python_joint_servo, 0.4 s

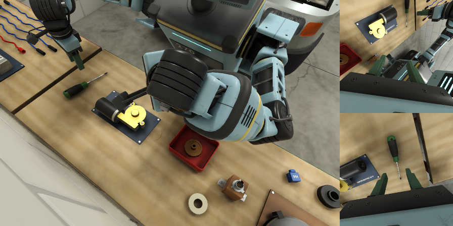R joints 147 59 -97 108 -74 100 -120, 477 -310 983, 0 -1 -100, -17 -98 1, 50. L joints 126 20 -50 74 124 -109 -143, 486 64 1136, -38 -56 -73, -46 -57 68, 58. Torso joints 321. Base. Camera 725 272 1494, -45 -28 -85, -57 82 3
right.servo_j([2.569, 1.024, -1.693, 1.883, -1.291, 1.739, -2.097])
right.gripper.move(0.050)
left.servo_j([2.200, 0.355, -0.865, 1.296, 2.160, -1.906, -2.498])
left.gripper.move(0.058)
torso.move(0.321)
base.move(0.000, 0.000, 0.000)

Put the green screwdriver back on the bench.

right.servo_j([2.582, 1.017, -1.679, 1.873, -1.275, 1.763, -2.096])
